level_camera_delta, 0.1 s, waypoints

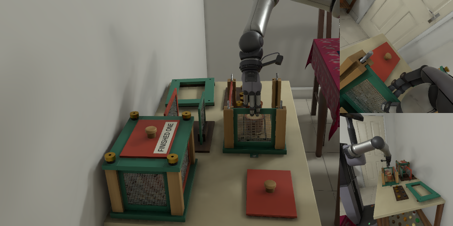R 203 522 1037, -1 100 -2, -19 -2 -98, 14, tips 13 26 105, 20 53 106, 5 53 105, -8 34 54. Base. Camera 661, -4 44 90, 100 9 0

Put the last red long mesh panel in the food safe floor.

R499479500500499500502t499500500i500502500m500502500r500500501 B500500500
